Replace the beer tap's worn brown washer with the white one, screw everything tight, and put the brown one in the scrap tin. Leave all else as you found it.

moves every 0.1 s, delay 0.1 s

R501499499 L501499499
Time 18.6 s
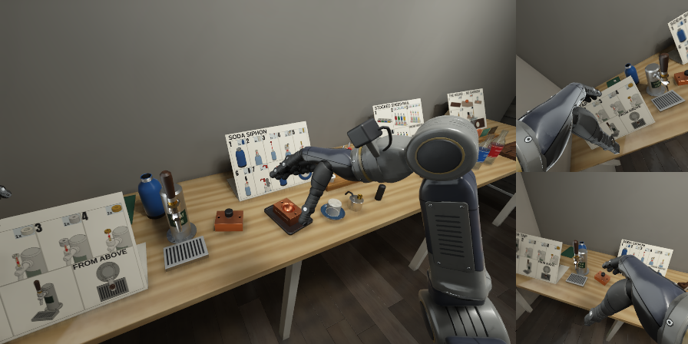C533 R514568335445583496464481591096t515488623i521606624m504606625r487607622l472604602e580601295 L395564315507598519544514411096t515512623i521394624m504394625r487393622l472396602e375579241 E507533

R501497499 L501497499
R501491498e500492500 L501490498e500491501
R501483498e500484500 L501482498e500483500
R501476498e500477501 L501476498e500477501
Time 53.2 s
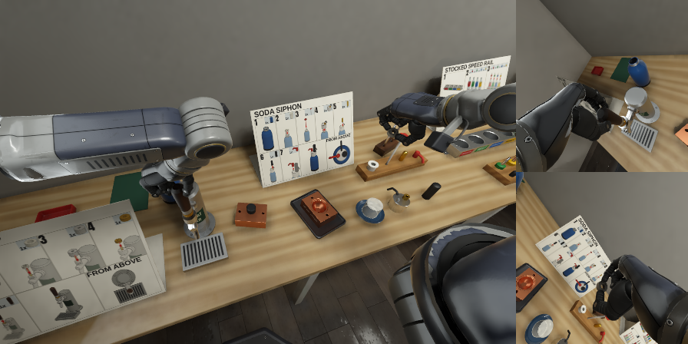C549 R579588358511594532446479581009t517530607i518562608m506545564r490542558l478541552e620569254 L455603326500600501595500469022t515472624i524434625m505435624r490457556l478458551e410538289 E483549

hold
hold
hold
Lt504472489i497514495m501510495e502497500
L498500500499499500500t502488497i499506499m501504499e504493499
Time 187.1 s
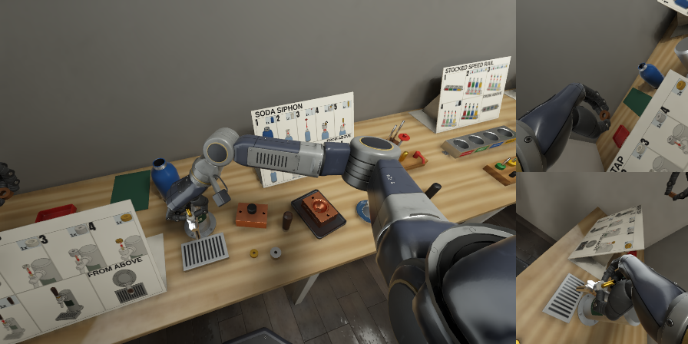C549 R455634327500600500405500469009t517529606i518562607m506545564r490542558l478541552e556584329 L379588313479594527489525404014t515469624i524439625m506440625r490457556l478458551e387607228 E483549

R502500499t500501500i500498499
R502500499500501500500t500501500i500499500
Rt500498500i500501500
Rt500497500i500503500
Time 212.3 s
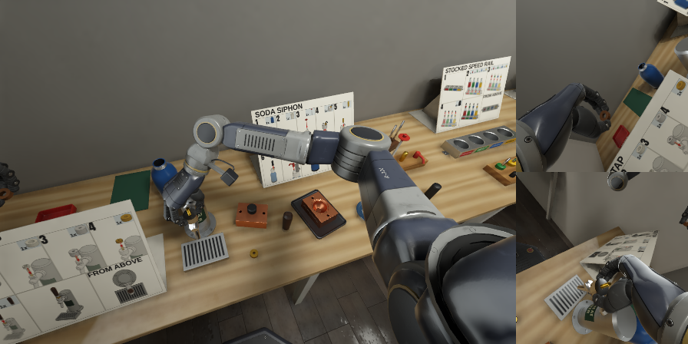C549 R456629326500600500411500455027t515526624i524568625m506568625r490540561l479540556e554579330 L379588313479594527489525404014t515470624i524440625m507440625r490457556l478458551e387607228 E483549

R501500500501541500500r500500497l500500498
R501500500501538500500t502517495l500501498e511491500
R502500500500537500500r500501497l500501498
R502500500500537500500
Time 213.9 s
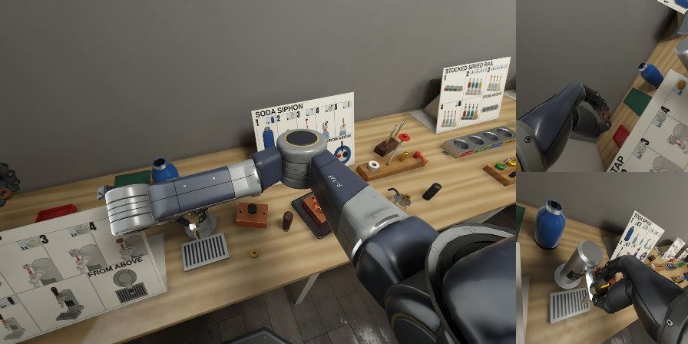C549 R456630326500600500533500594029t515524624i524567625m506568625r490543556l478542551e520578326 L379588313479594527489525404014t516470625i524440625m507441625r490457556l478458551e387607228 E483549

Rt500497500i500503500m500503500e499490502
Rt500497500i500504500m500504500e498491501
R501500499t500496500i500505500m500505500r500498504l500499503e498491501
R501500499500490500500t500497500e507486505
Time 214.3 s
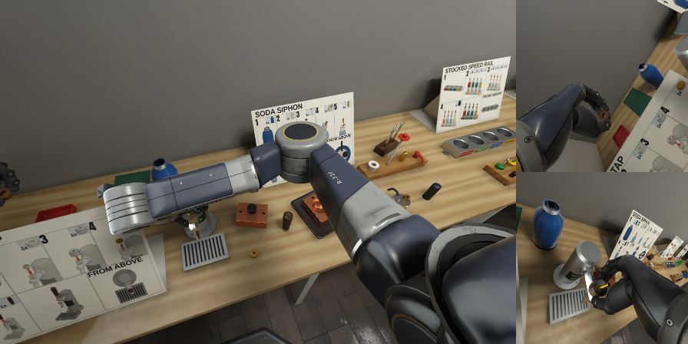C549 R456629326500600500534500594038t515520624i524572625m506573625r490543557l478541551e519573327 L379588313479594527489525404014t515470624i524440625m506440625r490457556l478458551e387607228 E483549

R501500499500475500500t500499500r500498507l501498506
R502499500500461500500i500501500l501500503e533486512
R502499499499452500500r500500504l500501503
R502499499499447500500m501500500r500500502l500500502
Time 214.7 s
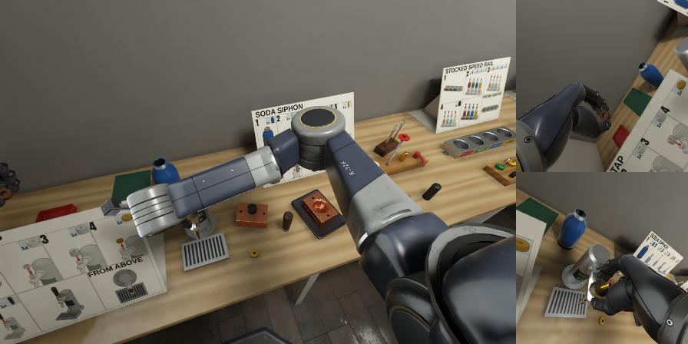C549 R456630326501600500481501598041t515519624i524574625m506574625r490541563l478541556e532568331 L379589313479594527489525404014t515470624i524440625m506440625r490457556l478458551e387607228 E483549

R501499499500445501500r500500502
R501500499500448501500e549493502
R501500499499452501500r500500501l500500501
R501499499499456501500e529489498
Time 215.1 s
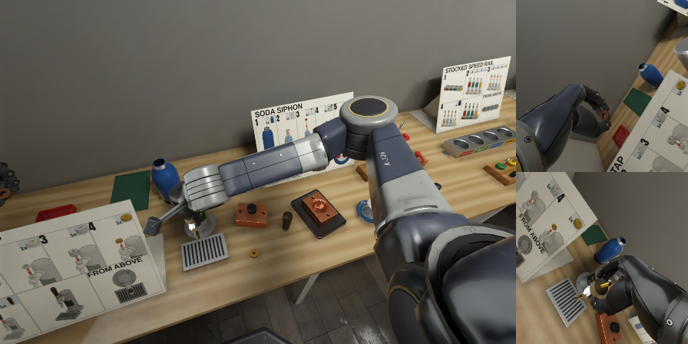C549 R456630326501600500418501557041t515519624i524574625m507574625r490541565l478540558e552564333 L379588313479594527489525404014t515470624i524440625m506440625r490457556l478458551e387607228 E483549

R501498500500462501500
R501498500500467501500l501499501
R501500500499468501500
R500499500499467501500
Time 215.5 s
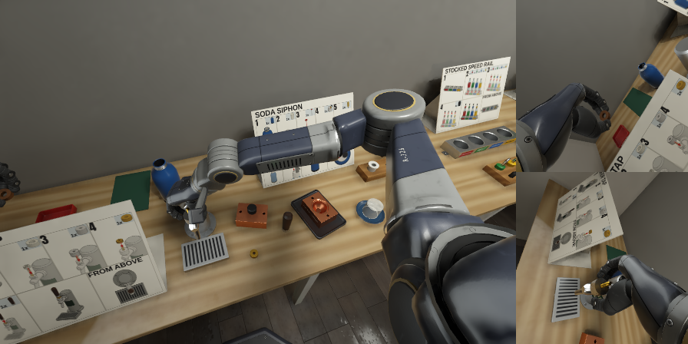C549 R456630326501600500401501513041t515519624i524574625m507574625r490541566l479539559e557562332 L379589313479594527489525404014t515470624i524440625m506440625r490457556l478458551e387607228 E483549

R500499500500466501500
R501499499500465501500e489539497
R501499499500459500500e477546495
R502500499500450499500
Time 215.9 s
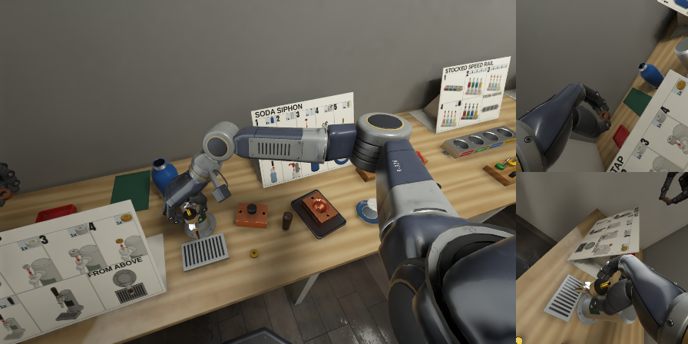C549 R456629326500600500411500454041t515519624i524574625m507574625r490541566l479539560e554578331 L379588313479594527489525404014t515470624i524440625m506440625r490457556l478458551e387607228 E483549

R502500499500446500500
R500500499500445500500t500503500i500498500m500498500
R500499498500452500500t500505500i500491500m500495500e447487497
R501498498500462500500t500505500i500496500
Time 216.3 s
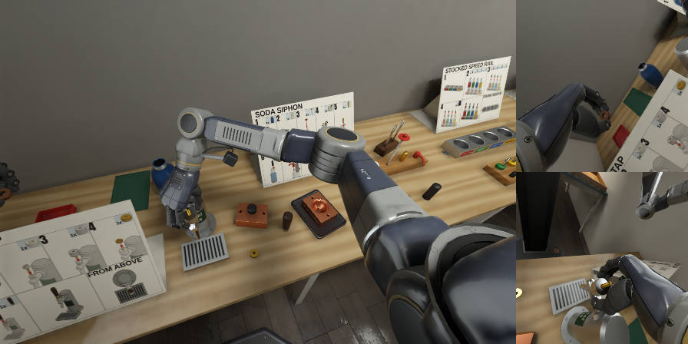C549 R456630326500600499462499407038t515520624i524573625m507573625r490541566l479539560e538579330 L379588313479594527489525404014t515470624i524440625m506440625r490457556l478458551e387607228 E483549

R502498500501477500500t500505500i500496500m500495500
R502499500501490500500t500499500i499496500m500495500
Rt500502500i499499500m500499500
Rt501509498i499497499m500497498r500500499l500500499
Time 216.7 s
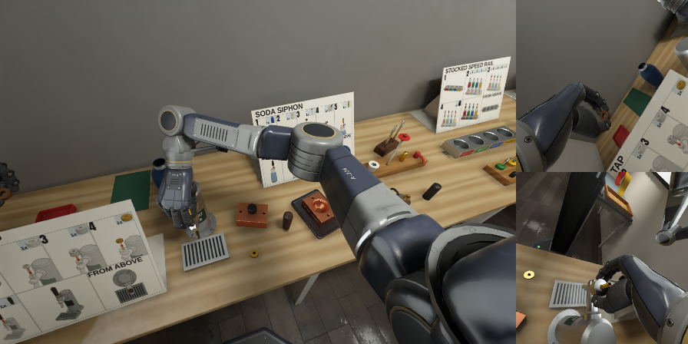C549 R456629326499600500491500400031t515522625i524568626m507568626r490541566l479539560e526576329 L379588313479594527489525404014t515470624i524440625m506440625r490457556l478458551e387607228 E483549

Rt501517496i499494498m499495497r500500497l500500497
Rt501517495i499492498m499493497l501500497
R501499499500501500500t501517496i499491498m500492498r500500497
R501499499500511500500r500500497l501501498
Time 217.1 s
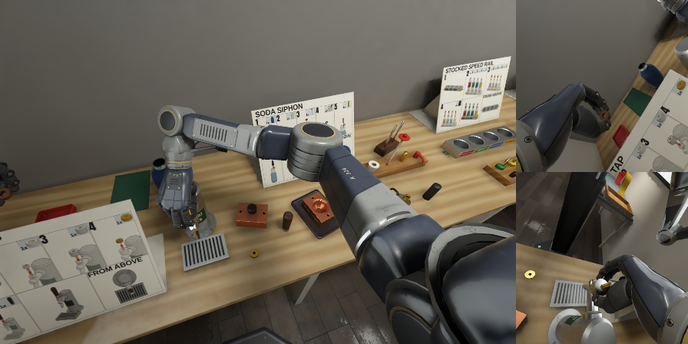C549 R456629326500600500490500401028t515525624i523568625m506568625r490540563l479539557e526576328 L379588313479594527489525404014t515470624i524440625m506440625r490457556l478458551e387607228 E483549

R501500499500524500500l500500498
R501500499501538500500t501516496r500500497l500500498e540508505
R502500499501549500500l500500498 Lt501488497m501503500
R502500500500553500500r500501497l500501498e551507501
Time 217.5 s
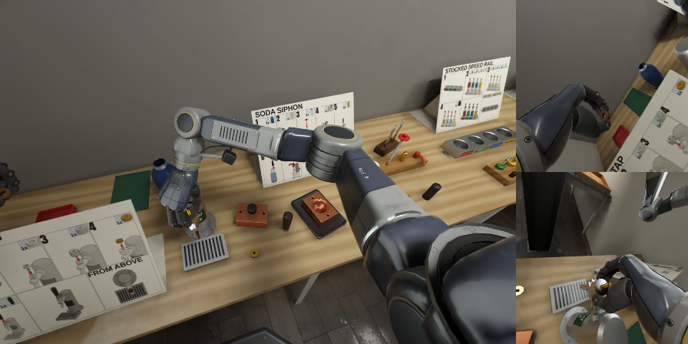C549 R456630326501600501441501419028t515525624i524567625m507568625r490540559l479539554e542580330 L379589313479594527489525404014t515469624i524440625m506440625r490457556l478458551e387607228 E483549

R501500500500553501500
R501500500500548501500e536493499
R501500500500543501500r500501498l500501498
R501500500500540500500e514490500
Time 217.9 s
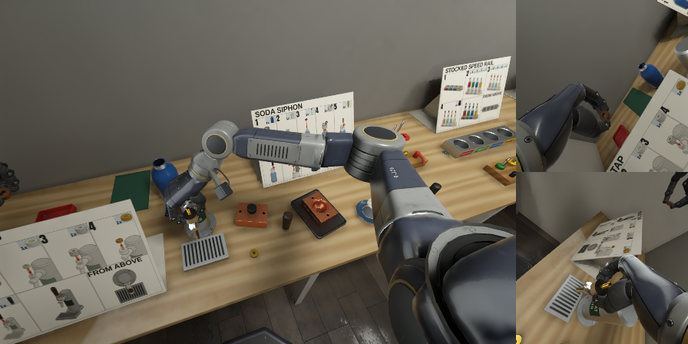C549 R456629326500600500402500479028t514525624i524567625m507568625r490541557l479541552e558577330 L379588313479594527489525404014t514469624i524440625m507439626r490457556l478458551e387607228 E483549

R501500500500539500500
R502500500500538499500m499491497r499501499l500501500
R502500500501539499500
R502500501501542500500
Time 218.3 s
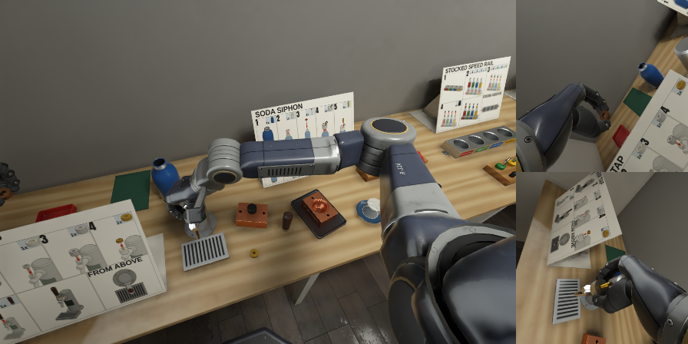C549 R456629326501600500407501536028t514525624i524568625m506568625r490542556l478542551e558575331 L379588313479594527489525404014t514469624i524440625m507439626r490457556l478458551e387607228 E483549

R502500501500545501500 Lt502489497m499505498
R502500501500548500500
R502500501501552499500e451510498
R502500500501555499500
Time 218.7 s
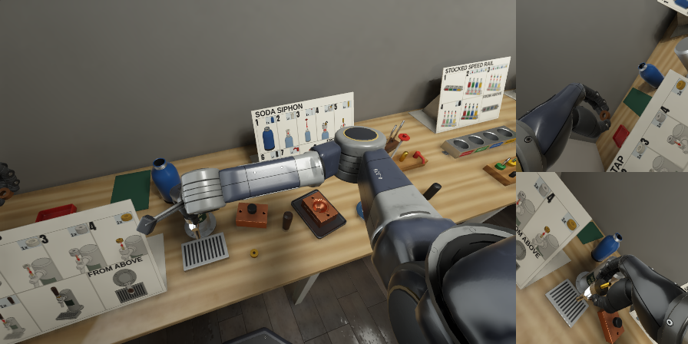C549 R456630326500600499444501583028t515525624i524568625m506568625r490543556l478542551e548579331 L379588313479594527489525404014t515469624i524440625m506440626r490457556l478458551e387607228 E483549

R502499500501555500500e445510489
R502499500500549500500e453505488
R503500500500540499500t501516496m500493498e463491492
R503499499500526499500t501508498i500497499m500497499e476486496
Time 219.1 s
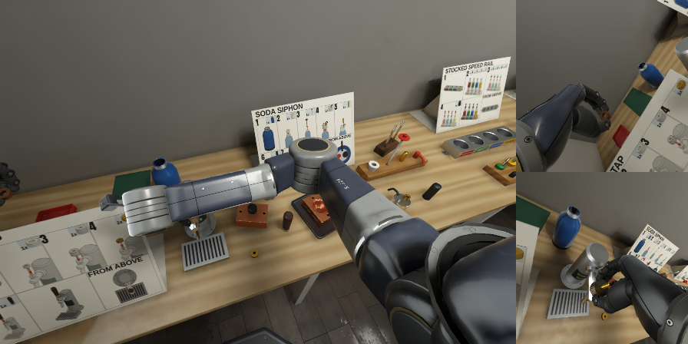C549 R456630326500600499524501597028t515525624i524567625m506568625r490543556l478542551e523582326 L379588313479594527489525404014t515469624i524440625m506440626r490457556l478458551e387607228 E483549

R503499499501512500500t501500500i500501500m500501500e488488499
R503499499500503500500t500499500i500502500m500502500
Rt500497500i500503500m500503500e499491502
R501499500500500500500t500497500i500504500m500504500
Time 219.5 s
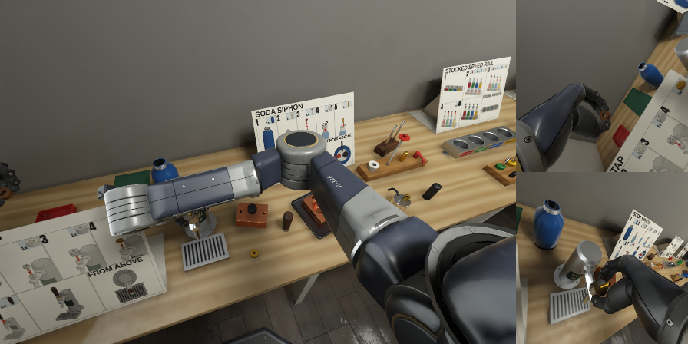C549 R456629326500600500534500594032t516523624i524569625m506569625r490543556l478542551e520579326 L379588313479594527489525404014t515469624i524440625m506440626r490457556l478458551e387607228 E483549

Rt500496500i500505500m500504500r500499502l500499502e498491501
R501500499500492500500t500497500m500503500r500499503l500499503e505484505
R501500499500478500500t500499500r500498507l501498505
R502500500500464500500m500501500l501499503e528486511
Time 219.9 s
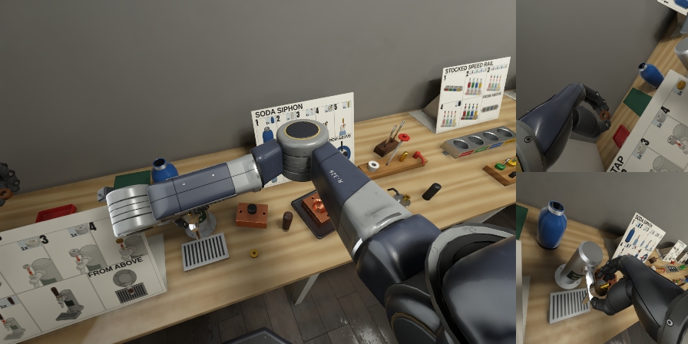C549 R456630326500600500525500597041t515519624i524574625m507574625r490541558l478541553e521574327 L379589313479594527489525404014t515469624i524440625m506440626r490457556l478458551e387607228 E483549

R502499500499453500500r500500503l501498503
R502499499499447500500r500500502l501499503
R502500499500446501500r500500502
R501499499500448501500r500500502
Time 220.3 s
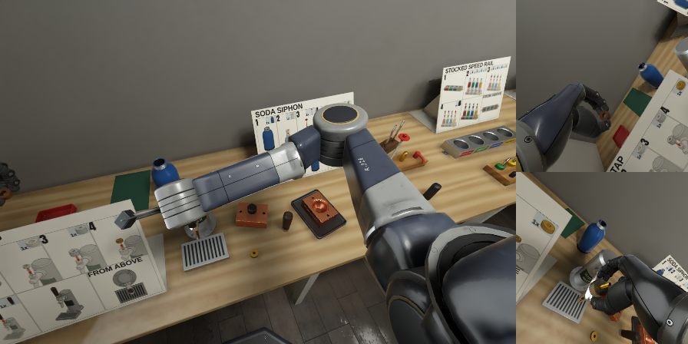C549 R456630326501600500456501590041t515519624i524574625m507575625r490540564l479539558e537569332 L379588313479594527489525404014t515469624i524440625m506440626r490457556l478458551e387607228 E483549

R501499499499451500500r500500502l500500501e542490500
R501499499499455500500l500500501
R501499500499460501500e520490498
R501499500499465502500
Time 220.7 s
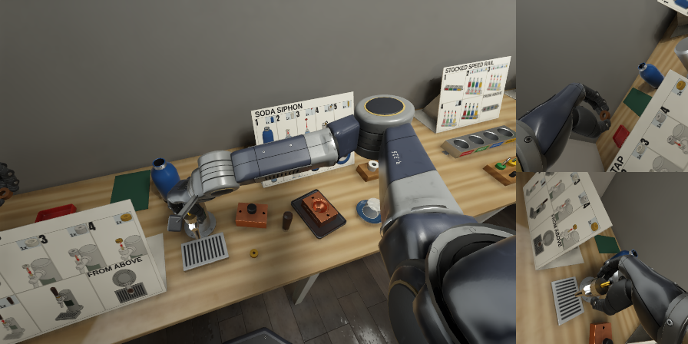C549 R456630326502600500405502532041t515519624i524574625m507575625r490540566l479539559e556564332 L379588313479594527489525404014t515469624i524440625m506440626r490457556l478458551e387607228 E483549

R501498500500467502500
R500498500500467501500
R500499500500466500500
R500499499499465501500e489537497
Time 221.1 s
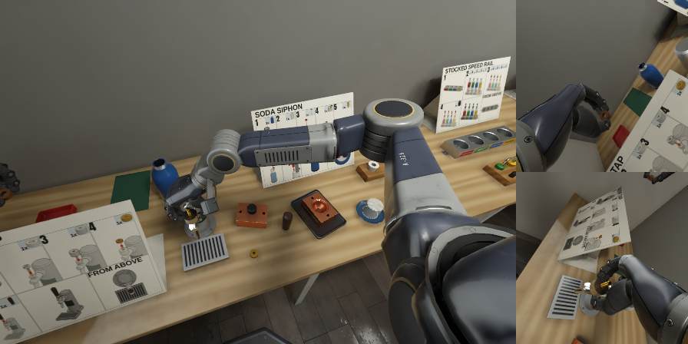C549 R456630326501600500401501483041t515519624i524574625m507575625r490540566l479539559e558568332 L379589313479594527489525404014t515469624i524440625m506440626r490457556l478458551e387607228 E483549

R500499499499459500500e479547494
R502500499500451500500
R502501498500446500500
R501500498500445500500t500502500i500499500m500498500
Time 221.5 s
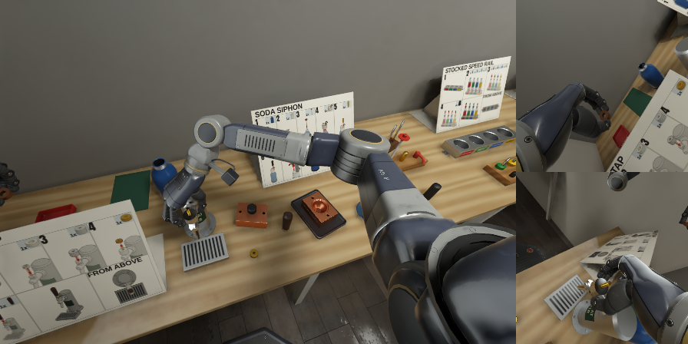C549 R456630326500600500428500431041t515519624i524574625m507575625r490540566l479539559e549581330 L379588313479594527489525404014t515469624i524440625m506440626r490457556l478458551e387607228 E483549

R500499499500451500500t500505500i500490500m500495500e447487497
R500499499500461500500i500495500 Lt503489497i498506498m500505497
R501498500501475500500t500505500i500495500m500495500
Rt499500500i499500500m500495500
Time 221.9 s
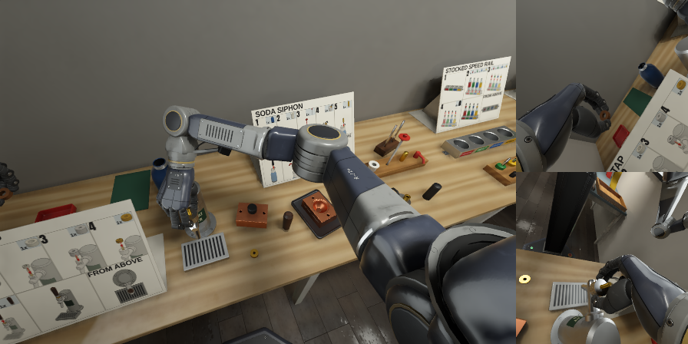C549 R456629326500600499488499401032t516523625i524569625m507569625r490540566l479539559e527577328 L379588313479594527489525404014t516469625i523440625m506441625r490457556l478458551e387607228 E483549

R502499500501497500500t500501500i500499500m500499500
Rt500507499i499496499m500498499r500500499l500500499
R502500500500509499500t501512497i499494498m500496498r500500497l501500497
R502500499500523499500i499494498m500495498e524505504 Lt500489497m500503499
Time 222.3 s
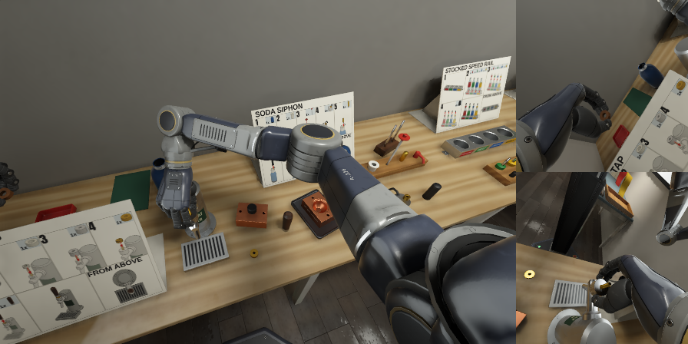C549 R456629326500600500489500401029t515524625i524568625m506569625r490540565l479539559e526576328 L379588313479594527489525404014t517469625i523439625m507441625r490457556l478458551e387607228 E483549

R502500499501538500500t501512497i499493499m499493498r500500497l501501497
R502500499501548500500i499492499r500500497l501500497e550510504
R502500500500553501500t502514497m500493498l500500498
R502500500500553501500t502516496i499491497m500492497r500500497l500500498e546502499
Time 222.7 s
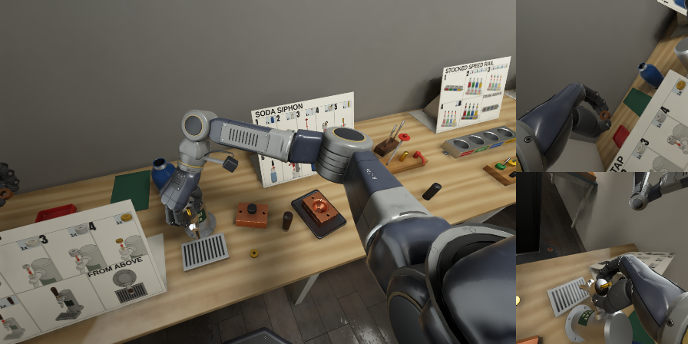C549 R456630326501600500435501424028t514525624i524567625m506568625r490540561l479539555e541580330 L379588313479594527489525404014t516469624i523439625m507440625r490457556l478458551e387607228 E483549

R501500500501549500500l500500498
R501500500501544500500t503516496r500501497l500501498
R502500500500541501500l500501498
R502500500500539501500r500501498e509494500
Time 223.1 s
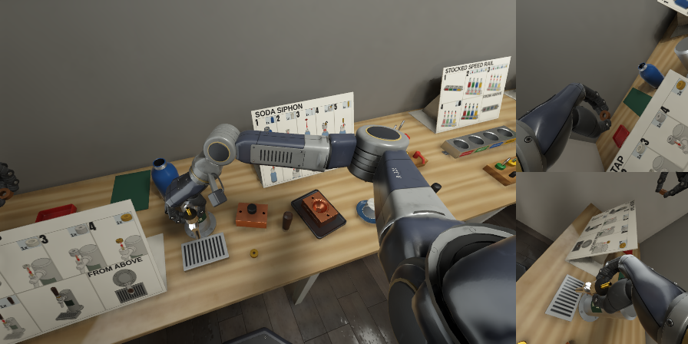C549 R456630326500600500400500492027t515525624i524567625m506568625r490541558l479540552e559577330 L379588313479594527489525404014t516469624i523439625m507440625r490457556l478458551e387607228 E483549

R502500500501538500500 Lt500489497i500506499
R502500499501538499500r500501499l500501499
R501500500500542500500
R501499500500546500500
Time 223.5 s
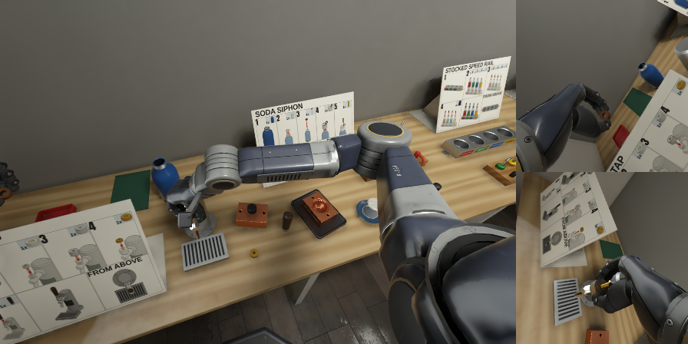C549 R456630326501600500409501541027t515526624i524568625m506568625r490542557l478541551e558576330 L379588313479594527489525404014t515469624i524439626m507440625r490457556l478458551e387607228 E483549

R502499500501550500500t501516496i498490498m500492498r499501499l500501500
R501499500501553500500e451511497
R501499500501554500500
R502499500501555500500e446509489
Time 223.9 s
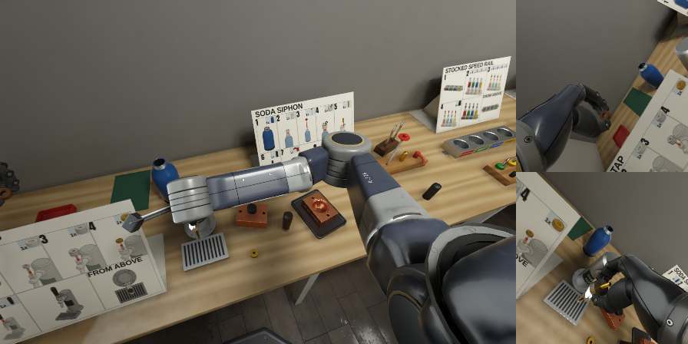C549 R456630326500600500472500596027t515525624i524567625m506567625r489543556l478542551e537584329 L379588313479594527489525404014t515469624i524440626m507440625r490457556l478458551e387607228 E483549

R502499499500550500500e452504488
R502500499500540499500i499492498m500493498e463492492
R502499499500526499500t501508498i499496499m500497499e476485497
R502499499501511500500t500499500i499500500m500500499e489487500
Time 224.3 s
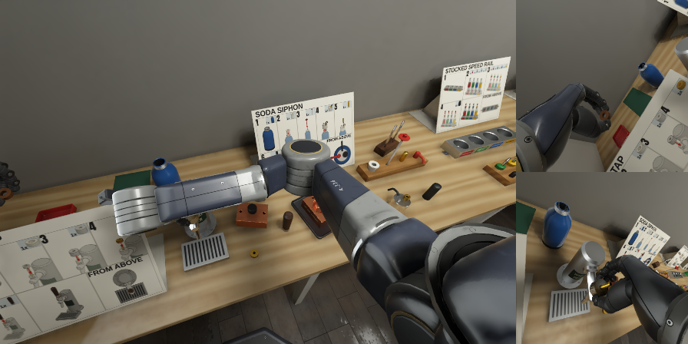C549 R456630326500600500531500595028t515525624i524567625m506567625r489543556l478542551e521581325 L379588313479594527489525404014t515469624i524440626m507440625r490457556l478458551e387607228 E483549

R502499499500503500500t500498500i500502500m500501500
Rt500497500i500503500m500503500
Rt500497500i500504500m500504500
Rt500496500i500505500m500506500r500499502l501499502
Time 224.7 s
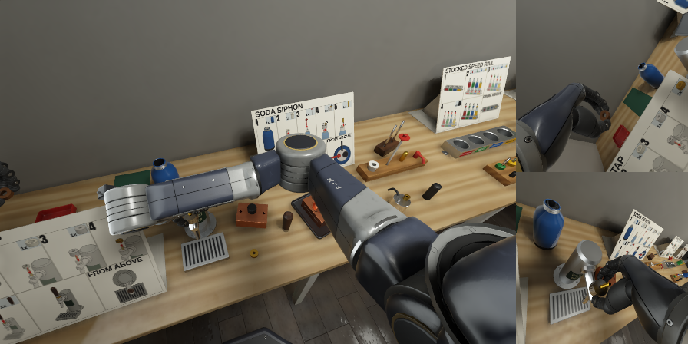C549 R456630326500600500534500594034t515521624i524571625m506570625r489543556l478542551e520580325 L379588313479594527489525404014t515469624i524440626m507440625r490457556l478458551e387607228 E483549

Rr500499504l500499502
Rr501497505l501498505
R501500500500497500500i500501500r500499506l500499503e502495502
R501499500500485500500l501499505e511483508
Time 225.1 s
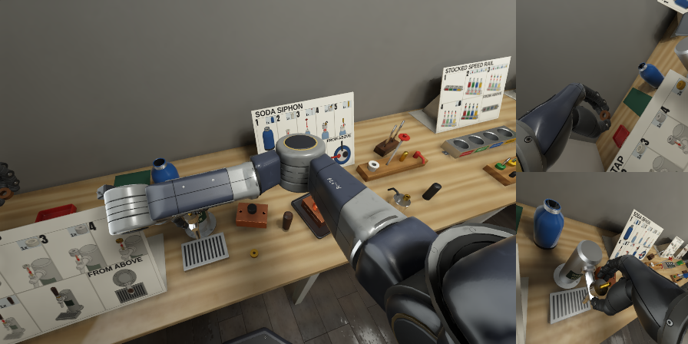C549 R456630326501600500532500595041t515518624i524574625m506575625r490540562l478540555e520579326 L379588313479594527489525404014t515469624i524440626m507440625r490457556l478458551e387607228 E483549

R502499500500472501500r500501503l501499504e522480512
R503500499500459501500r500500502
R502500499500450500500t500501500r500500502 Li498506497
R501499499500446500500
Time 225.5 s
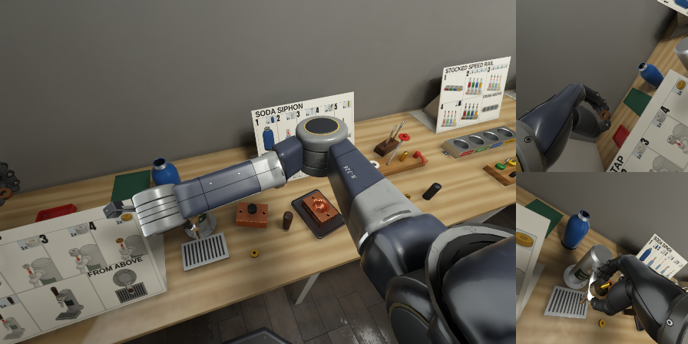C549 R456630326500600500475500597042t515518624i524575625m506575625r490540565l479539559e535573331 L379588313479594527489525404014t515469624i524440626m507440625r490457556l478458551e387607228 E483549

R501499499499446500500r500500501
R501499499499449501500e547490501
R501499499499453501500
R501499500500458501500
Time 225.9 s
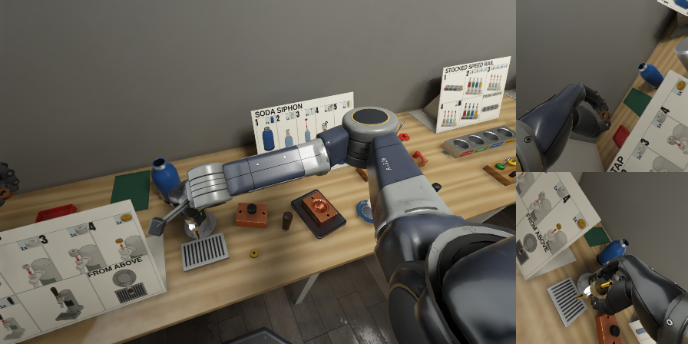C549 R456630326501600500415501552041t515519624i524575625m506575625r490540566l479539559e554569332 L379588313479594527489525404014t515469624i523439625m507440625r490457556l478458551e387607228 E483549

R501499500500462501500
R501499501499465501500
R501499501499466501500
R501499500500466500500
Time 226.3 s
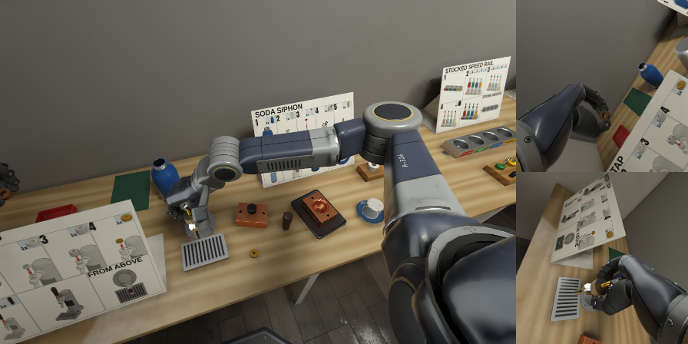C549 R456630326501600500400501501041t515519624i524575625m506575625r490540566l479539559e559569331 L379589313479594527489525404014t515469624i523439625m507440625r490457556l478458551e387607228 E483549

R500499499500465501500
R500499498499461501500e482534496
R501500499500454500500
R502500499500449500500
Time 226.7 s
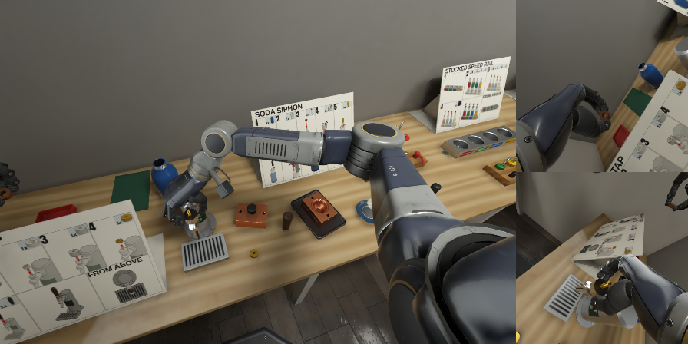C549 R456630326500600500417500444041t515519624i524575625m506575625r490540566l479539559e551580330 L379589313479594527489525404014t515469624i523439625m507440625r490457556l478458551e387607228 E483549

R501499499500446500500
R500499499500449500500t500505500i500495500m500493500e445490498
R500499499500457500500m500490500
R501499499500469500500t500505500i500495500m500495500
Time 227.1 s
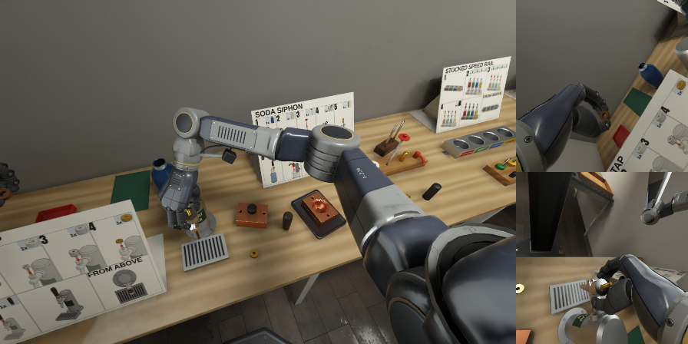C549 R456630326500600499476499403033t515523624i524571625m506569625r490540566l479539559e531577329 L379588313479594527489525404014t515469624i523439625m507440625r490457556l478458551e387607228 E483549

R502499499501484500500t500504500i500495500
R503499500501495500500t500502500i500499500m500498500
R503500500501498499500t500508498i499497499m500494498r500500498l500500499
R502500500501504499500t500512497i499495498m500492497r500500497l500500497
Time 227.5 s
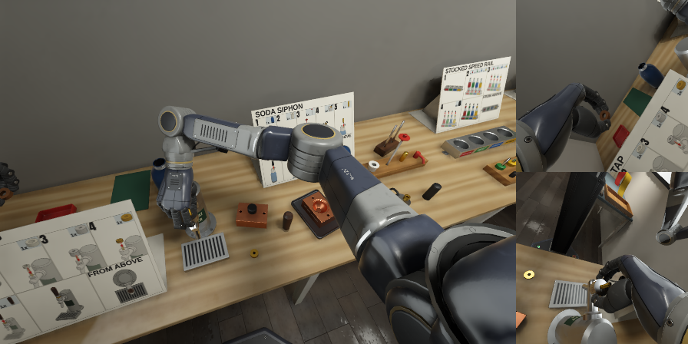C549 R456630326500600499490499400030t515523625i524568626m506569626r490540566l479539559e526576328 L379588313479594527489525404014t515469624i523439625m507440625r490457556l478458551e387607228 E483549

R501500500500518500500l501500497e518502504
R501500500500532500500t501512497m500491497r500500497
R502500500501544500500t501514497i499495499r500500497l501501498
R502500500501552501500t501515496i499494499m499490497l500500498e554510502
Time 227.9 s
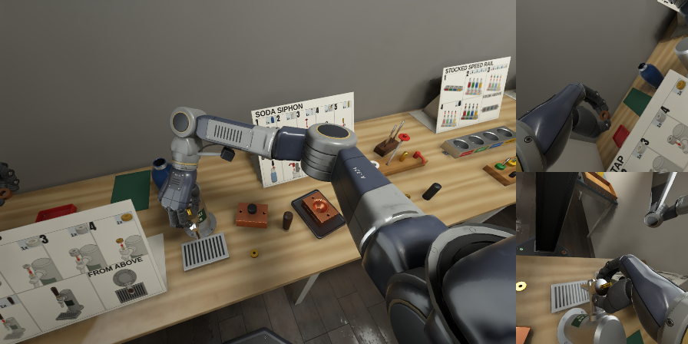C549 R456630326501600500458500409028t515525624i524567625m507568625r490540562l479539556e534577330 L379588313479594527489525404014t515469624i523439625m507440625r490457556l478458551e387607228 E483549

R502499500500554501500r500500497l500500498
R501500500500551500500l500500498e541495499
R501500500500545500500i499493498m500489496r500501497l500501498
R502499500501540501500
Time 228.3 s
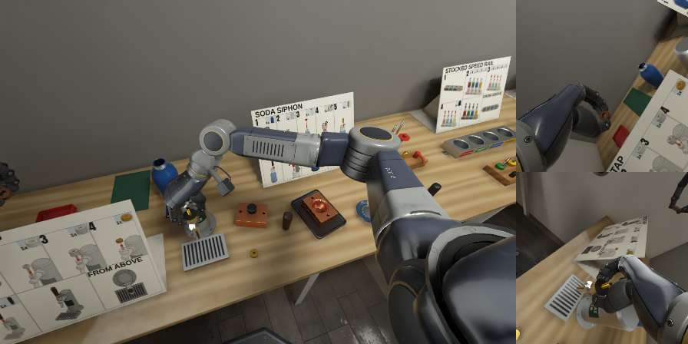C549 R456630326501600500407501464028t515525624i523568625m506568625r490540559l479540553e554579330 L379588313479594527489525404014t515469624i523439625m507440625r490457556l478458551e387607228 E483549

R502500500501538501500e512491500
R502500500501537500500r500501498l500501499
R502500500500537499500
R502500500500538500500
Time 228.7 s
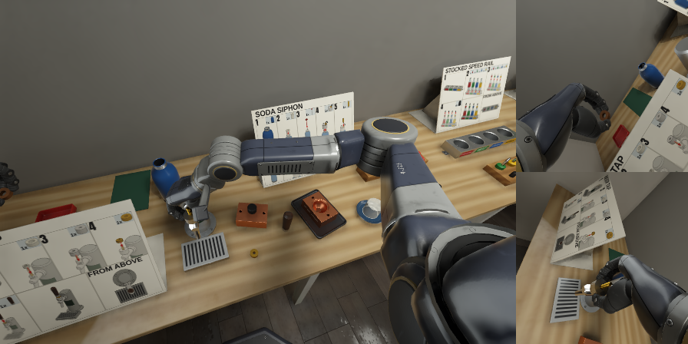C549 R456630326500600499404501526028t515525624i524567625m506568625r490542556l478541552e559574331 L379588313479594527489525404014t515469624i523439625m507440625r490457556l478458551e387607228 E483549

R502499500501542500500t500513497i499495499m499491497r499501499l500501499
R502499500501546500500t500514497i499494499m499490497
R502499500500550500500t500514496e459509500
R502499500500553500500r500501500
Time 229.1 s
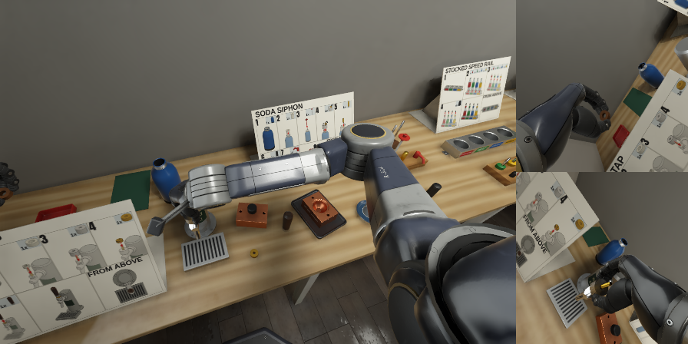C549 R456630326500600499441500581028t516525624i524568625m506568625r490542556l478542551e547579331 L379588313479594527489525404014t515469624i523439625m507440625r490457556l478458551e387607228 E483549

R502499500501554500500t500512497i499495499m500491497e444510492
R502499500501554499500t500510498i500497499m500493498
R502499499500547499500t502511498e454503488
R502499499500537499500t503510498m500495498e466488493
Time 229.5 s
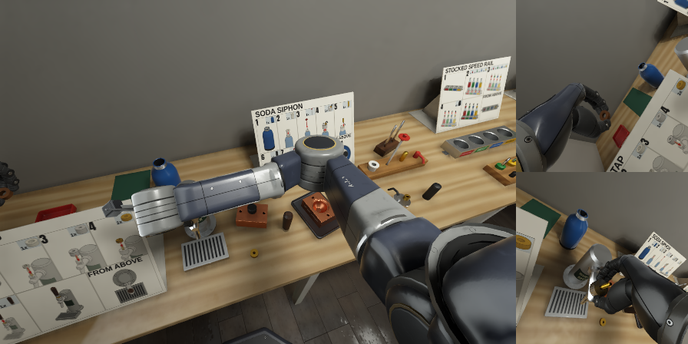C549 R456630326500600500514500599028t511525624i524568625m506567625r490543556l478542551e525583327 L379588313479594527489525404014t515469624i523439625m507440625r490457556l478458551e387607228 E483549

R502499499500522500500t502503499i499498499m500498499e481484498 Li500505499
Rt502499500i499500500m500501500
R500499500500502500500t503497500i499502500m500503500e496490501
Rt503497500i500503500m500504500e497491501
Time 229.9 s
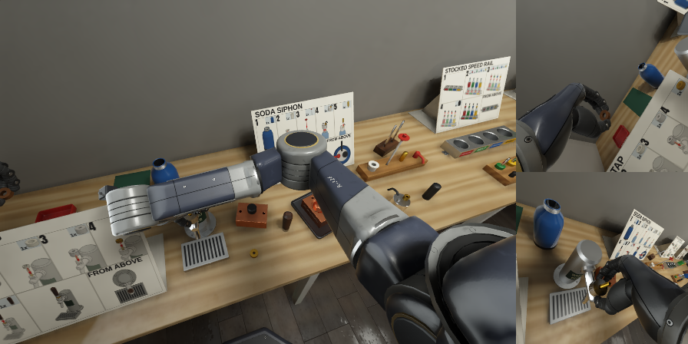C549 R456630326500600500534500594031t511523624i524568625m506568625r490543556l478542551e520577326 L379588313479594527489525404014t515469624i524439625m507440625r490457556l478458551e387607228 E483549

Rt502496500i500504500m500504500e498492501
R502499499t502496500i500505500m500506500r500500503l500499501e498492501
R502492499t502498500m500504500r500499504l501498505e498485502
R502484499r500496505l500499503e499479503
